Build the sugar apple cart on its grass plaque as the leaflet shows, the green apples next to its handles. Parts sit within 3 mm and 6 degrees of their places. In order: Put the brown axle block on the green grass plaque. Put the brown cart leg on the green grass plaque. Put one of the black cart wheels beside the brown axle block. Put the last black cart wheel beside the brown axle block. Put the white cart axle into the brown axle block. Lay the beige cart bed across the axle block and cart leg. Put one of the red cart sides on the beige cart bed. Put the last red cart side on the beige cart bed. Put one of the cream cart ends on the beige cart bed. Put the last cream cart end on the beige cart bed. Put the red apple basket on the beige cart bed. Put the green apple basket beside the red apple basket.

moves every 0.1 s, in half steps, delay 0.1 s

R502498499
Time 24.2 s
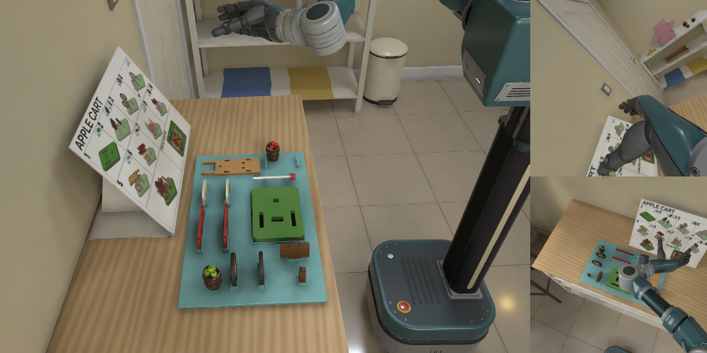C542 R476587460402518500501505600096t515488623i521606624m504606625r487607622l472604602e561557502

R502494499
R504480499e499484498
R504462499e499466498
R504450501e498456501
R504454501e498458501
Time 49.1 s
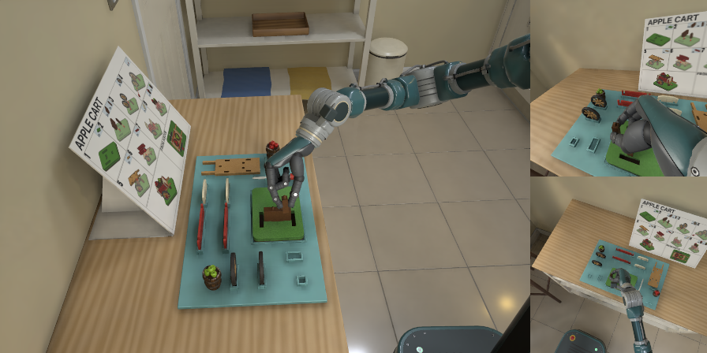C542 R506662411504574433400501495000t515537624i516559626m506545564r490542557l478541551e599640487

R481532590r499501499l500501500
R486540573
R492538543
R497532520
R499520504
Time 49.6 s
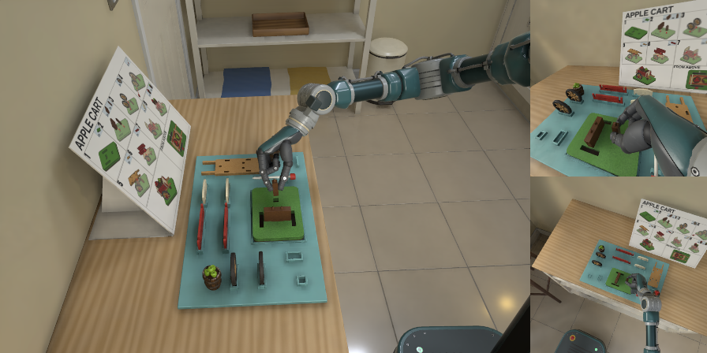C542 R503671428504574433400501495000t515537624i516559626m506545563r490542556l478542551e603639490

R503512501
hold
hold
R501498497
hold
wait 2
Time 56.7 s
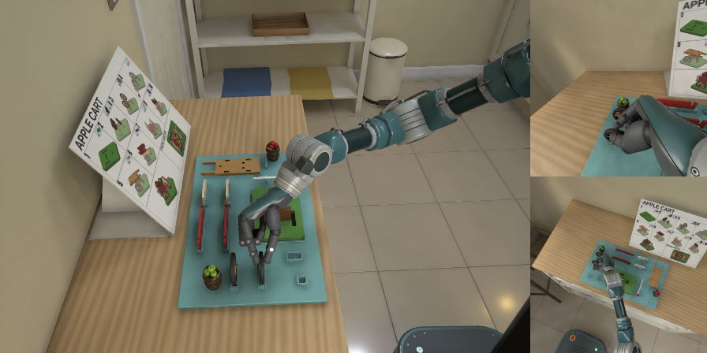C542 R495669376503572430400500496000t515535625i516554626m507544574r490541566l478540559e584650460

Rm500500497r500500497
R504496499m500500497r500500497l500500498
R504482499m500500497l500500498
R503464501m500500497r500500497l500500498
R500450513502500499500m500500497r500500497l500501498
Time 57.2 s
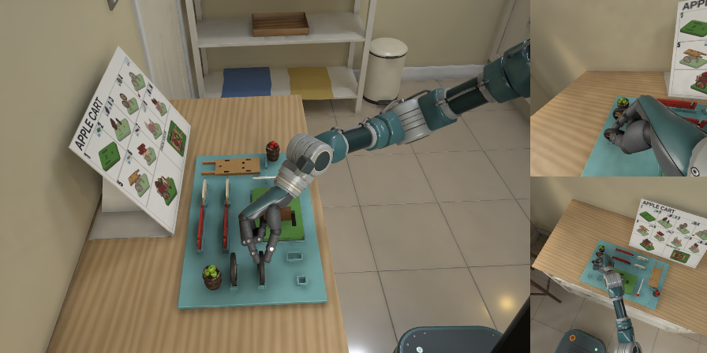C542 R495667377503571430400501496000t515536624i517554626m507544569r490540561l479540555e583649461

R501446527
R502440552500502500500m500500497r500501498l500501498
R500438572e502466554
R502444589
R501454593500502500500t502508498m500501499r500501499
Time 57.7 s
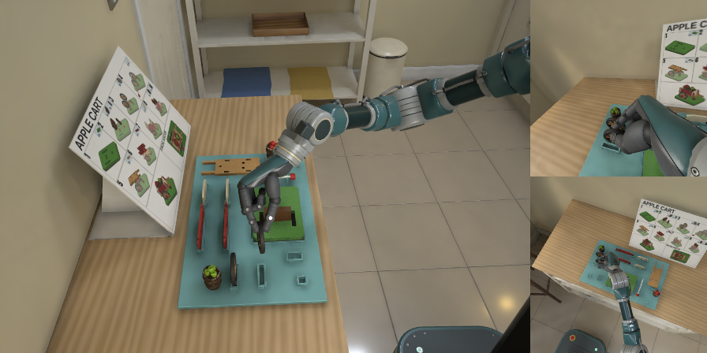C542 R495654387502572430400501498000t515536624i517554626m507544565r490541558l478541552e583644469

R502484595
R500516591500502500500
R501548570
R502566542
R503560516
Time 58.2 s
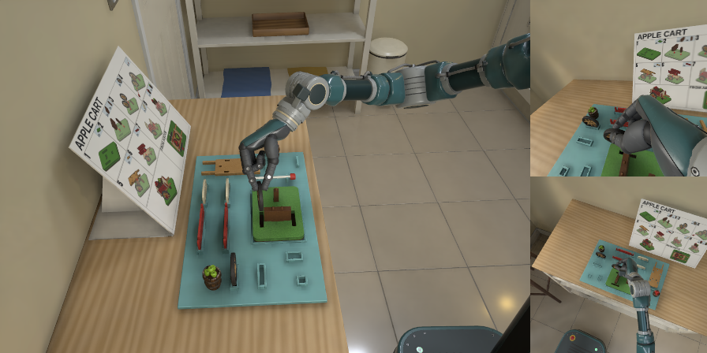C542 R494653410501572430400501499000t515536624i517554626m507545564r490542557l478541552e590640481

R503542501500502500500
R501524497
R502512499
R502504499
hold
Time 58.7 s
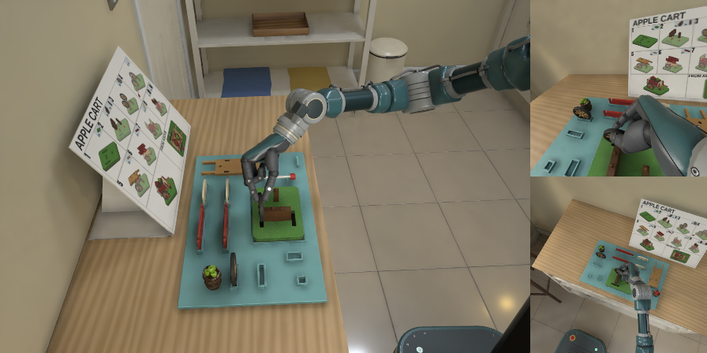C542 R494664413501571430400501500000t515536624i517554626m507545564r490542557l478541552e593643481

hold
hold
R504500499500502500500
R504504499500506500500
R504506499500508500500
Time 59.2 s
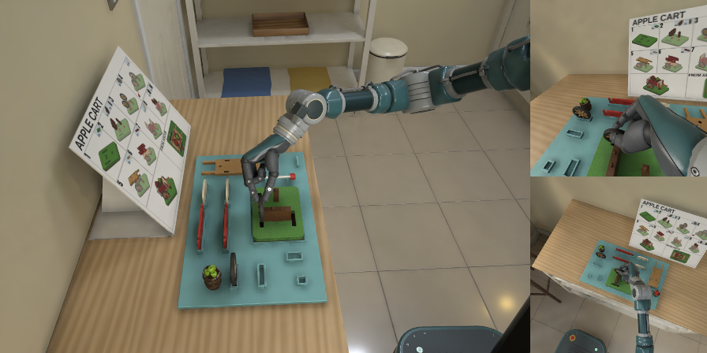C542 R494664413500572430400501501000t515536624i517554626m507545564r490542557l478541552e594643481

R504506499502510499500
R504506499501508497500
R503508497
R503510497
R501510497
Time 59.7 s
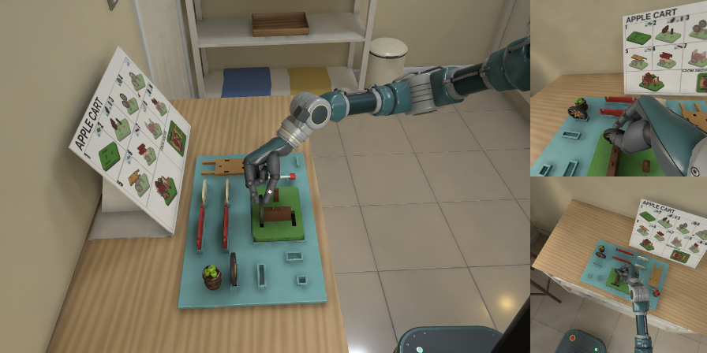C542 R494666413497572430400502507000t515536624i517554626m507545564r490542557l478541552e595644481

R502510499
R502508499t503508498
R504506499
hold
hold
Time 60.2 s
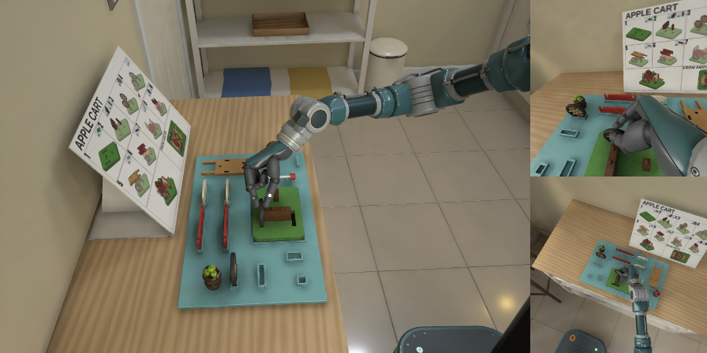C542 R494669413497572430400502507000t516536625i517554626m507545564r490542557l478541552e595645480

R501500497
hold
Rt501504499i500496499
Rt499500500i499500500
Rt500499500i500501500
Rt500498500i500501500
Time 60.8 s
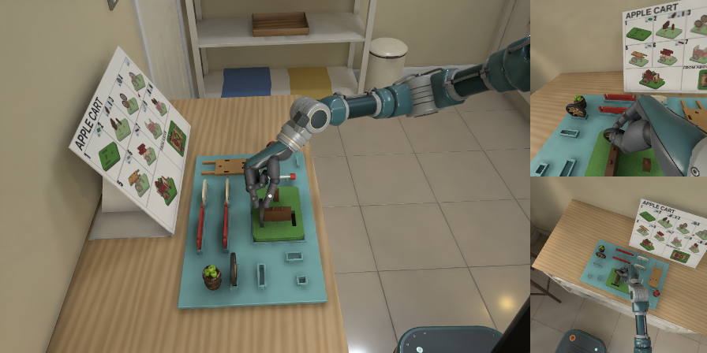C542 R494669413497572430400502507000t516535625i516555627m507545564r490542557l478541552e595645480

Rt500498500i500502500
Rt500497500i500503500
Rt500492500i499510499m500500502r500499502l500499502
Rt500488500i499514499r500499504l500499504
Rt499491499m500497505l500499503
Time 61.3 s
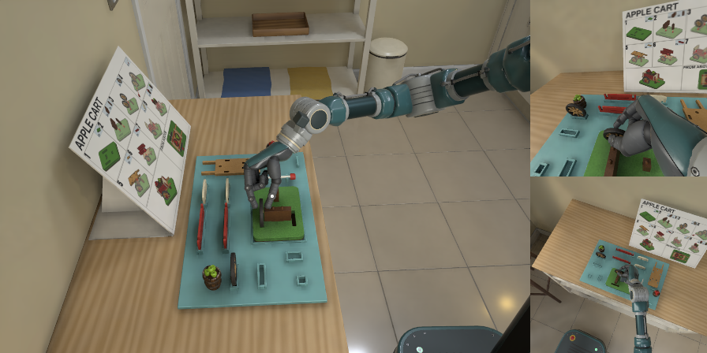C542 R494669413497572431400502507013t516527625i516564626m507545566r490541559l478540554e595645480

Rt499496500i499507500m500498505
Rm500500506r500500502l500500502
Rm500501505r500500502
R504490499m500500502r500500502
R504474499m500500502r500500502l501500502
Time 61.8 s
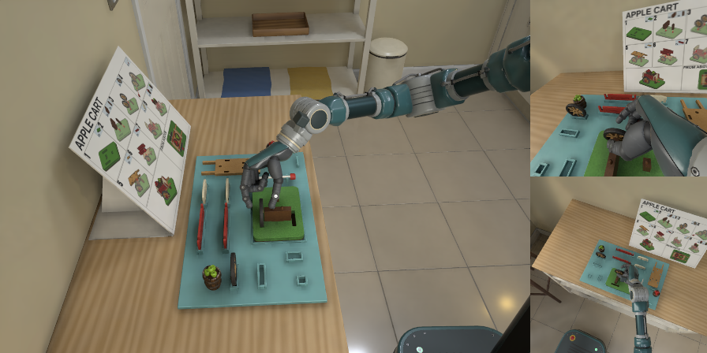C542 R494669413497572430400502507020t515523625i515571626m507543573r490541563l478540557e595645480

R498462488r500500502
R489464470500498500500r500500502
R482474443500496500500l500500501
R472480421501494502500r500499501
R465490406501492502500l500499501
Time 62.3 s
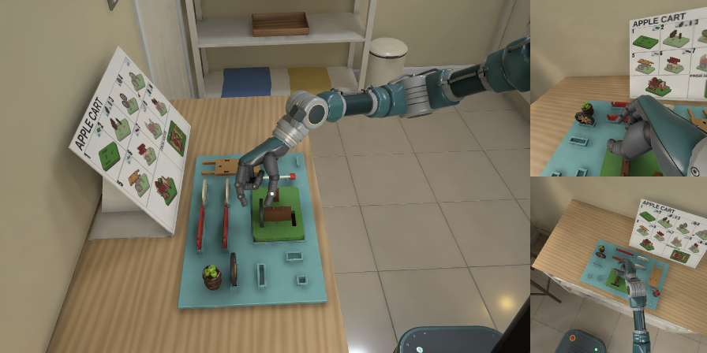C542 R491661403498572430400502504019t515523625i515571626m507543574r490541566l478540559e588644474

R462496399501490502500
R466504404501492502500e447496434
R471510413501494502500
R478514433501496502500
R488516455
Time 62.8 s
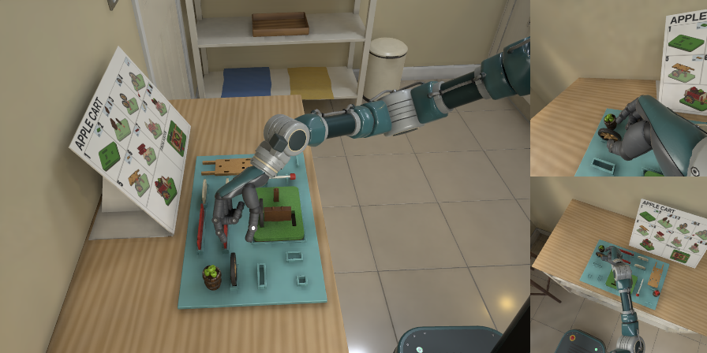C542 R482663380503572431400501497019t515523625i515571626m507543574r490540566l478539560e575644458

R494514477
R500510487498500501500
R500504494
hold
hold
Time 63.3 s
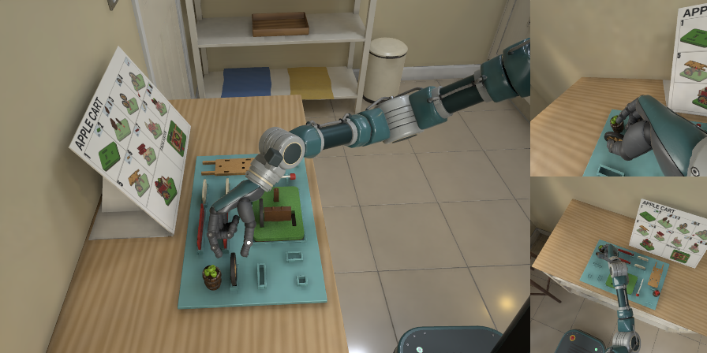C542 R481665377503571430400501497019t515523625i515571626m507543574r490540566l478539560e574645455

hold
R502510495t500507500i500494500
R502520493
R504522492t500507500i500494500
R502516495t500506500i500494500
Rt500506500i501494500
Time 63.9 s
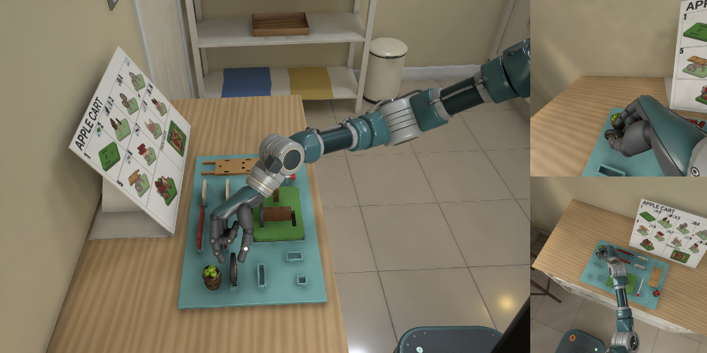C542 R481669376503571430400501497009t515530625i515565626m507543574r490540566l478539560e575646454

R501502497t500506500i501493500
Rt500506500i501493500
Rt499506500i500494500
Rt500506499i501493499
Rt500505498i501495498
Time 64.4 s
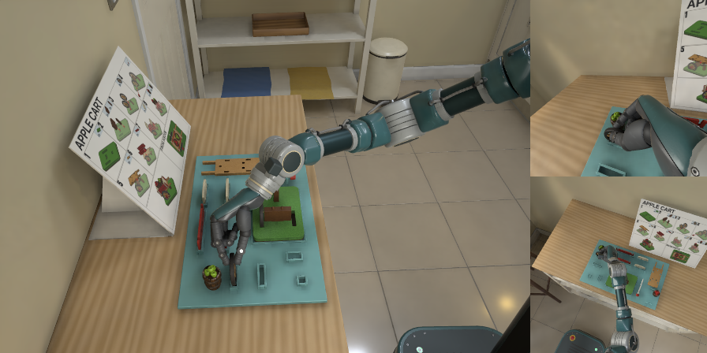C542 R481669376503571430400501497000t515537626i516557627m507543574r490540566l478539560e575646453

Rt501509496i502491496m500500497r500500498l501501498
Ri501492497r500500497
Rt501510497i501491497m500500497l501500497
Rm500500497r500500497l500500497
R503496497
R504480499m500500497r500500497l500500498
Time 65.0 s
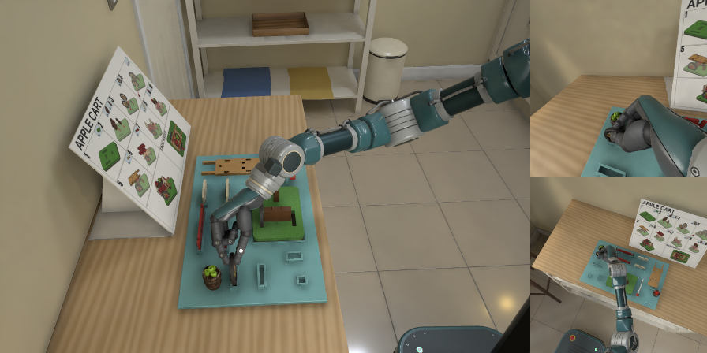C542 R481669376503571430400501497000t515538625i516556626m507543570r490540562l479539556e575646453

R504462501m500500497r500500497l500501498
R509448507
R516446516m500500497r500501498l500501498
R530438532
R544432546502500499500
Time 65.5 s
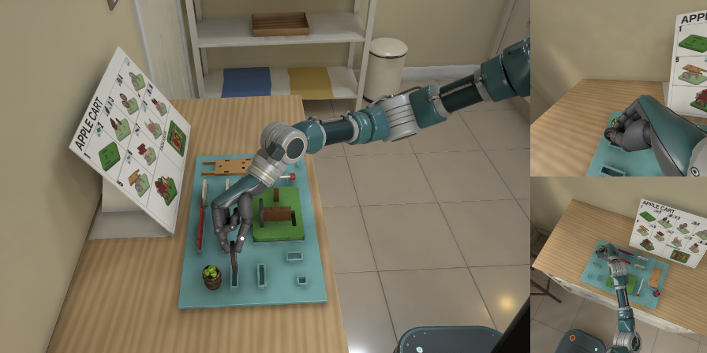C542 R483659378502572430400500497000t515538625i516556626m507544566r490540559l478541553e575643459

R554432557m500501499r499501499l500501499
R558440562
R560450568499500498500
R564460573499502498500e550480576
R569480575e564482579
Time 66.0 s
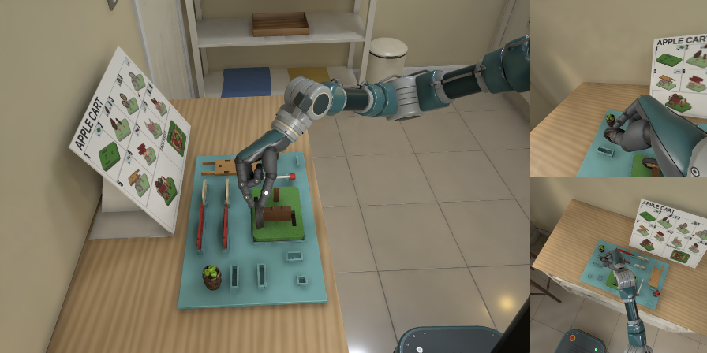C542 R497644395502572431400501498000t515538625i516556626m507545565r490541558l478542552e585639477

R568502573
R559538564500500500500
R545566550
R530580532
R517578517499500498500
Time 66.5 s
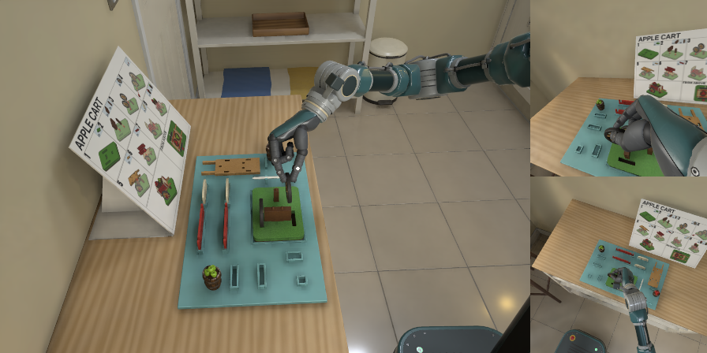C542 R511651412501572431400501499000t515538625i516556626m507545565r490541558l478542552e603639490

R508564506
R504544501
R504524499
R504512499
R503504497501502502500
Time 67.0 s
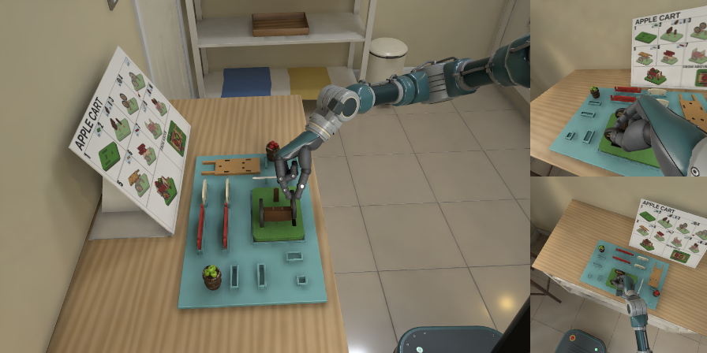C542 R512663414502572430400502499000t515538625i516556626m507545565r490541558l478542552e607642490

R501500497
hold
hold
hold
R503500497
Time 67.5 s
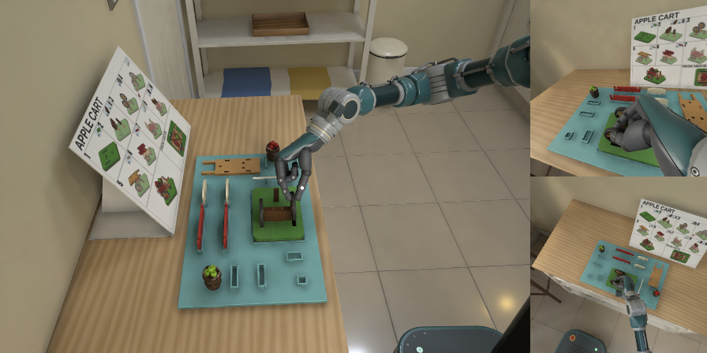C542 R512664414500572430400501500000t515538625i516556626m507545565r490541558l478542552e607642489

R505502496501500502500
R506506498499502504500
R506506498499502504500
R506508498499502504500
R503508497
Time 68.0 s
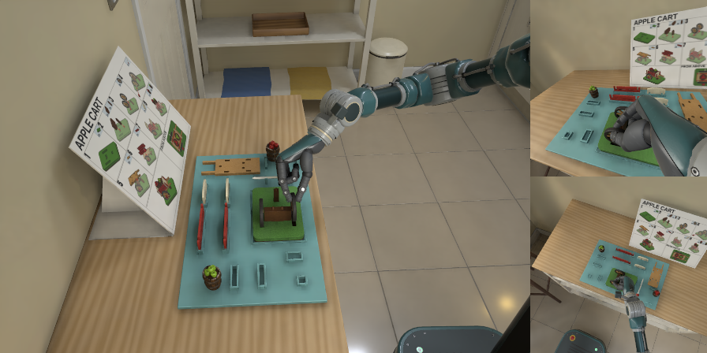C542 R513665413498572430400499501000t515538625i516556626m507545565r490541558l478542552e609643489

R501508497
R501508497
R503510497
R503510497
R502508499
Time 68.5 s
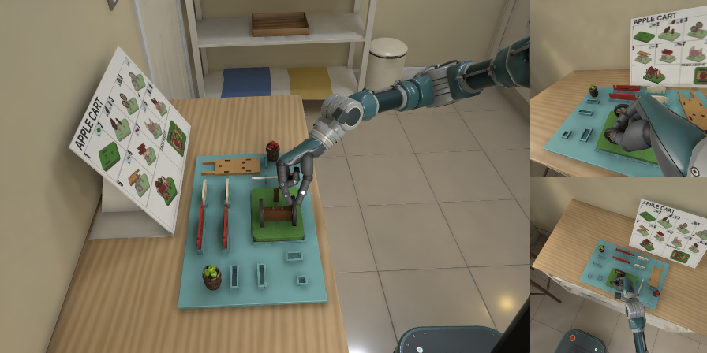C542 R513668413497571430400498502000t515538625i516556626m507545565r490541558l478542552e610644489

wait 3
Rt501506498i501493498r500501500
Rt500502499i500498499
Rt500499500i500501500r500499500
Rt500499500r500499500
Rt500498500i500502500
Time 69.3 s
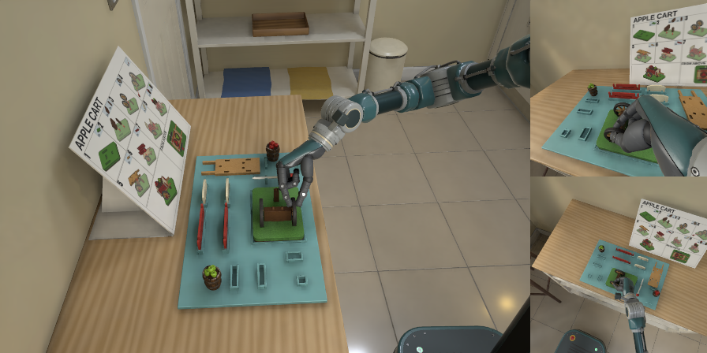C542 R513669414497571430400498502000t515536625i516558626m507545565r490541558l478542552e610644489

Rt500498500i500502500
Rt500494500i499506500m500500501r500500501l500499501
Rt500490500i499510500m500501503r500500503l501498503
Rt500489500i499511500m499501504l500499502
Rm499499506l501498503
Ri500503500m500499504r500500502l501498503
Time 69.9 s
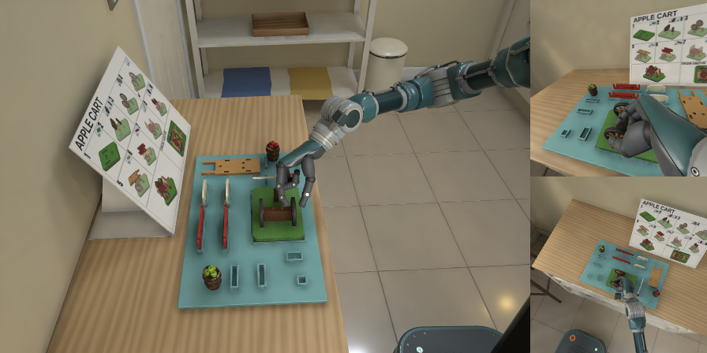C542 R513669414497571430400498502016t515526625i515569626m506545568r490541560l478540554e610644489

hold
Rm500500502r500500502l500500502
Rr500500502
R503496497m500500502r500500502l500500501
R503482497m500500502r500500502l500500502
R503468501500502500500r500500502
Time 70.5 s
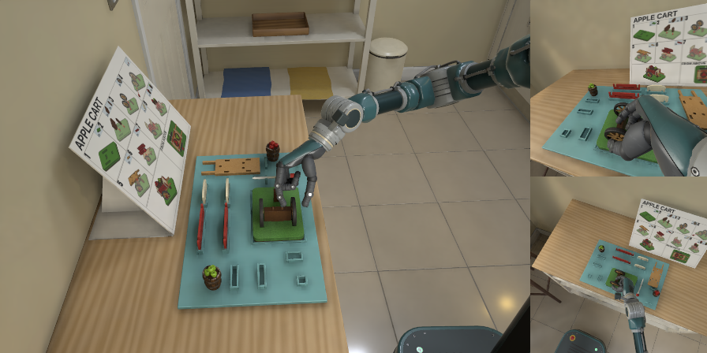C542 R513668413497571430400498502019t515523625i515570626m506544573r490541564l479538558e610644489

R505468513502512499500r500500502
R509478526502524499500l501501500
R511488532502534499500
R511496532500536500500
R509500526500536500500
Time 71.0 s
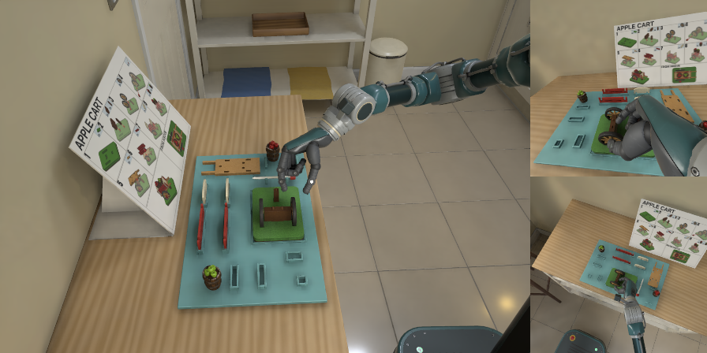C542 R514663419485572432402498520019t515523625i515570626m506544574r490541566l479539559e614643491

R509504525502536499500
R510504522501536497500
R510504522501536497500
R509504520502536499500
R507504521502536499500
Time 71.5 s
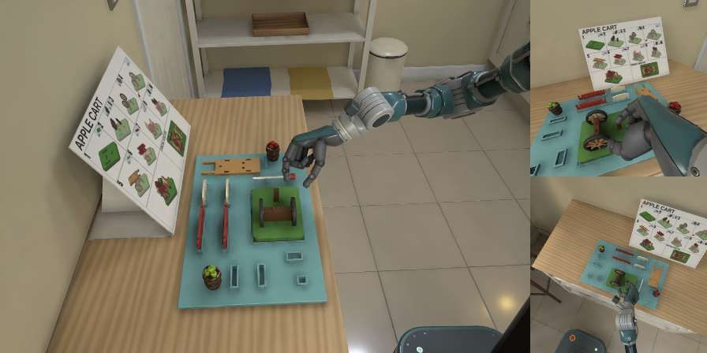C542 R515663427465573441413499550019t515523625i515570626m506544574r490541566l479539559e621651486

R507506519502536499500e509528467
R509506518501536497500
R509506518501536497500
R509506518502536499500
R506506517502536499500
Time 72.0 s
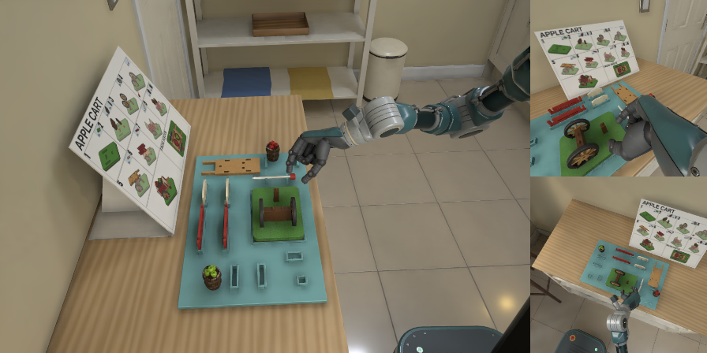C542 R516665433449574455434500575019t515523625i515570626m506544574r490541566l479539559e624659477

R506508517501536497500
R506508517501536497500
R507508519501536497500
R507508519500536500500e490516465
R505510521500536500500
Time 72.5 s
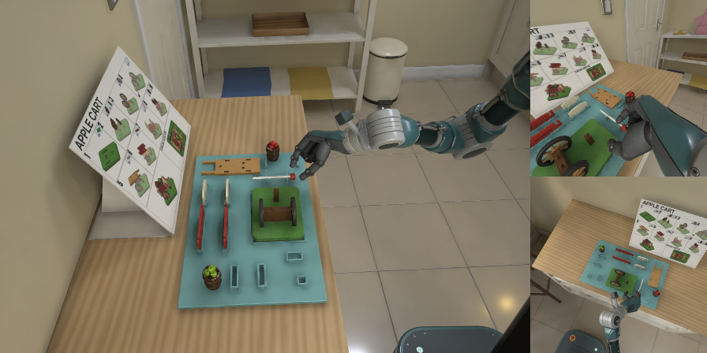C542 R517667439439575474461500592019t515523625i515570626m506544574r490541566l479539559e623666465

R504514524501536497500
R504516524501536497500
R503518520499530498500
R501520515500522500500
R499514509500514500500
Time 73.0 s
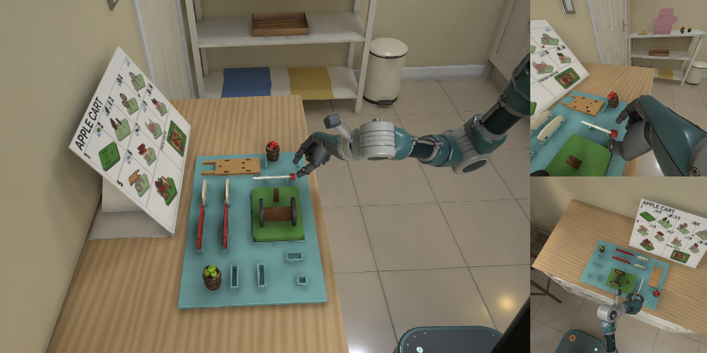C542 R517672446435576494491501600019t515523625i515570626m506544574r490541566l479539559e620670455

R501508504502508499500
hold
R502500499500502500500
hold
R501498497
